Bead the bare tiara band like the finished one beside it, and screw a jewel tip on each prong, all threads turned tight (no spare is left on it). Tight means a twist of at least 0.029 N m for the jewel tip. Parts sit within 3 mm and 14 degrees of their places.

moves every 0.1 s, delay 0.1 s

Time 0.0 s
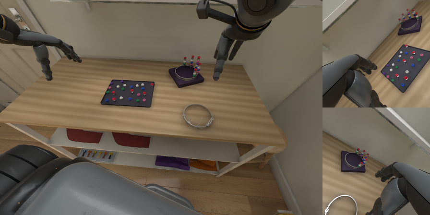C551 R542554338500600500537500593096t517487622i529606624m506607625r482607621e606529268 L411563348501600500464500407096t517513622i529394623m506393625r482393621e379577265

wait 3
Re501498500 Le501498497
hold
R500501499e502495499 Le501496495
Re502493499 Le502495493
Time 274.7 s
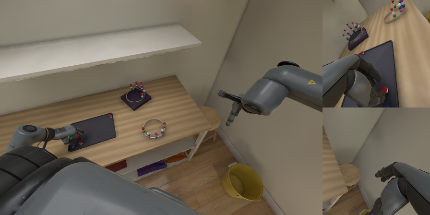C551 R574606330500600500561500579096t517487622i529606623m506607625r482607621e621546246 L377667327500600500434500424023t517473624i525434625m506434624r487460566e404608239

L502515499
L501514499
L501510500
hold
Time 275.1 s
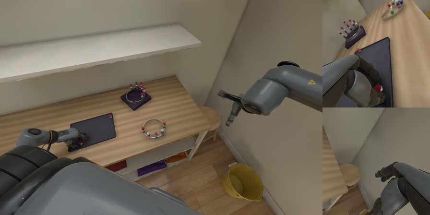C551 R574606330500600500561500579096t517487622i529606623m506607625r482607621e621546246 L377673326500600500435500424023t517473624i525434625m506434624r487460566e406609240

L500501500
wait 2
Lt500497500i500505499m500502500
Lt500495500i499507499m500505500
Lt500495500
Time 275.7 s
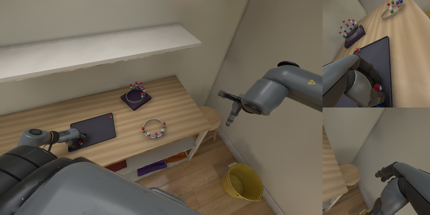C551 R574606330500600500561500579096t517487622i529606623m506607625r482607621e621546246 L377673326500600500435500424022t517472624i525434625m506435624r487460566e406609240

Lt500495500i500504500m500505500
Lt500495500i500504500m500505500
Lt500495500i500504500m500505500
Lt500500499i500499500m500505500
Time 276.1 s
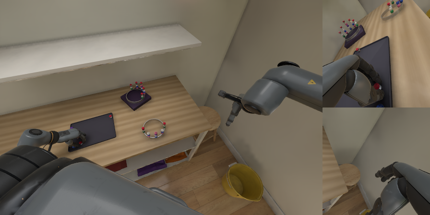C551 R574606330500600500561500579096t517487622i529606623m506607625r482607621e621546246 L377673326500600500435500424010t517467624i525441625m506441625r487460566e406609240

Lt500496499i500501500m500501500
Lt501491497i500504498m500502498r500500499
Lt501488497i500506498m500503498r500500497
Lt501490497
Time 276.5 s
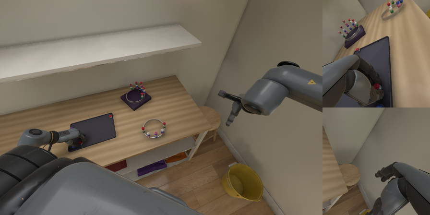C551 R574606330500600500561500579096t517487622i529606623m506607625r482607621e621546246 L377673326500600500435500424008t517466624i525441625m506443625r487460566e406609240

Lm500504498r500500497e489490495
L500500499r500500497e476479491
Lt501491497e472473491
L499500498500500500500t501490497i499506498m500505498r500500497e473471494
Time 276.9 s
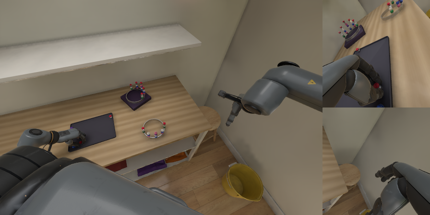C551 R574606330500600500561500579096t517487622i529606623m506607625r482607621e621546246 L377673326500600500434500424006t517465623i525441624m506443624r487459562e400605238

Lt502488497i499507498e475470498
L500500499r500499497e477471501
Le478471504
L500500499r500499498e480471506
